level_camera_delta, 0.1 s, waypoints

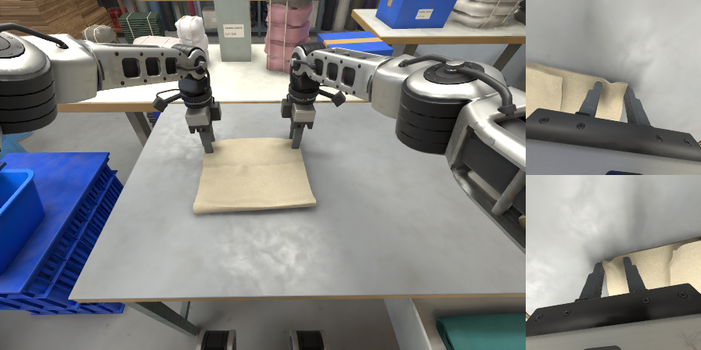R 87 403 484, -4 100 -3, 5 -3 -100, 33. L -144 402 468, 4 100 -3, -6 3 100, 38. Base. Head 0 49. Camera 1158, 0 75 66, 100 0 0

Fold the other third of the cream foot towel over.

R500504493499500500490 L501502493500500500482 B500500500 E500499
